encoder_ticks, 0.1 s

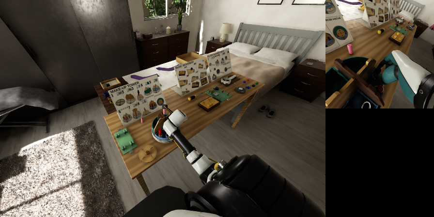R joints 4 21 98 -13 -76 84, 448 -460 104, 32 8 -94, 27 -96 1, 5, tips 16 32 124, 16 60 125, 7 45 63, -10 43 56, -22 42 51. Torso joints 433. Base. Head -34 43. Camera 38 -91 743, 61 -39 -69, -56 -83 -3
2092,2290,3161,1899,1178,3002,5,16,32,124,16,60,125,7,45,63,-10,43,56,-22,42,51,433,0,0,2048,1657,2537

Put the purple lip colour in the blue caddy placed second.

2090,2287,3151,1894,1191,3005,0,21,67,107,22,26,108,7,45,63,-10,43,56,-22,42,51,433,0,0,2048,1657,2537
